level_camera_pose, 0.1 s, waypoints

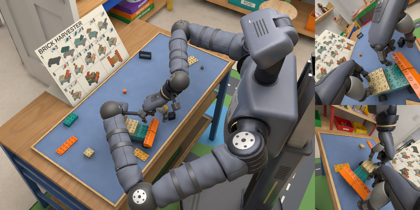R -17 1017 789, 5 100 -4, -100 5 -1, 40, tips 15 7 124, 15 82 126, 6 43 74, -10 40 66, -21 39 60. L -138 1022 782, -1 100 0, -7 0 -100, 8, tips 14 -30 124, 15 -63 125, 7 -44 74, -10 -41 66, -21 -39 59. Base. Camera 1859, 0 76 65, 100 0 0
R496754447505600496400505499040t500500500i500500500m500500500r500500500l500500500 L466756445499600500493500400008t500500500i500500500m500500500r500500500l500500500 B500500500

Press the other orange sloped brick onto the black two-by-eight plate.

R495755446504600496403503475034t501508500i500496500m500500499r500500499l501500499 L466757445500600500493500400010t502503502i500501501m500500499l499500499 B500500499
